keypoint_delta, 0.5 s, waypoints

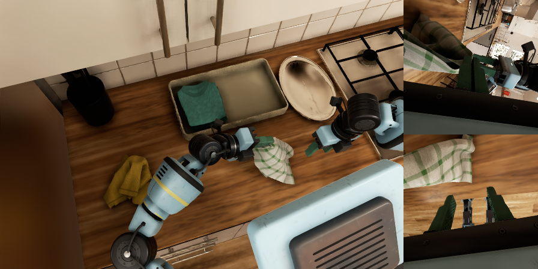R 348 855 348, -19 98 -7, 94 20 28, 52. L 198 833 367, 89 36 28, 34 -93 12, 2. Base. Camera 1944, 0 91 42, 100 -1 0

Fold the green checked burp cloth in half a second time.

R562515520432443479421494476 L500435499486538496484528496 B500500500
